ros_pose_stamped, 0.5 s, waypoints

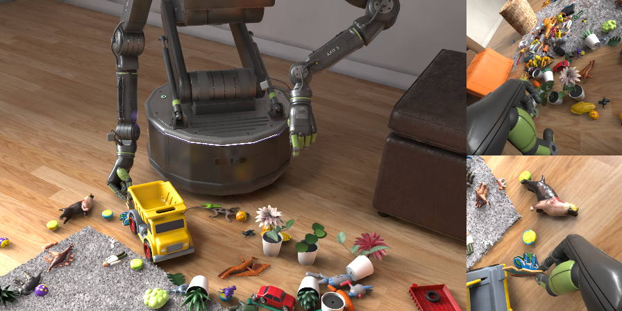R 205 -345 37, 78 35 -52, -7 -78 -62, 0, tips 15 38 124, 17 51 125, 6 45 63, -10 43 56, -22 42 51. L 387 132 273, -1 0 -100, -98 20 1, 31, tips 16 -15 107, 16 -78 107, 6 -44 74, -10 -40 66, -21 -39 60. Camera 1688 -387 1119, -82 21 -53, 23 97 3
right_pose: {position: {x: 0.2052, y: -0.3445, z: 0.0365}, orientation: {x: -0.854, y: 0.173, z: -0.400, w: 0.283}}
right_gripper: {position: 0.0000}
right_thumb: {thumb_x: 0.0150, thumb_y: 0.0376, thumb_z: 0.1237}
right_index: {index_x: 0.0167, index_y: 0.0506, index_z: 0.1252}
right_middle: {middle_x: 0.0064, middle_y: 0.0447, middle_z: 0.0629}
right_ring: {ring_x: -0.0101, ring_y: 0.0430, ring_z: 0.0557}
right_little: {little_x: -0.0221, little_y: 0.0416, little_z: 0.0507}
left_pose: {position: {x: 0.3868, y: 0.1317, z: 0.2728}, orientation: {x: 0.632, y: -0.775, z: -0.003, w: 0.003}}
left_gripper: {position: 0.0307}
left_thumb: {thumb_x: 0.0157, thumb_y: -0.0153, thumb_z: 0.1071}
left_index: {index_x: 0.0164, index_y: -0.0785, index_z: 0.1074}
left_middle: {middle_x: 0.0061, middle_y: -0.0437, middle_z: 0.0740}
left_ring: {ring_x: -0.0098, ring_y: -0.0397, ring_z: 0.0663}
left_little: {little_x: -0.0214, little_y: -0.0389, little_z: 0.0596}

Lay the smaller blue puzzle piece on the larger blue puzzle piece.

right_pose: {position: {x: 0.2093, y: -0.3399, z: 0.0245}, orientation: {x: -0.861, y: 0.162, z: -0.406, w: 0.260}}
right_thumb: {thumb_x: 0.0172, thumb_y: 0.0557, thumb_z: 0.1164}
right_index: {index_x: 0.0208, index_y: 0.0313, index_z: 0.1164}
right_middle: {middle_x: 0.0065, middle_y: 0.0447, middle_z: 0.0628}
right_ring: {ring_x: -0.0102, ring_y: 0.0432, ring_z: 0.0556}
right_little: {little_x: -0.0214, little_y: 0.0416, little_z: 0.0515}
left_gripper: {position: 0.0306}
left_thumb: {thumb_x: 0.0157, thumb_y: -0.0147, thumb_z: 0.1075}
left_index: {index_x: 0.0165, index_y: -0.0786, index_z: 0.1073}
left_middle: {middle_x: 0.0062, middle_y: -0.0435, middle_z: 0.0738}
left_ring: {ring_x: -0.0098, ring_y: -0.0397, ring_z: 0.0665}
left_little: {little_x: -0.0210, little_y: -0.0392, little_z: 0.0597}
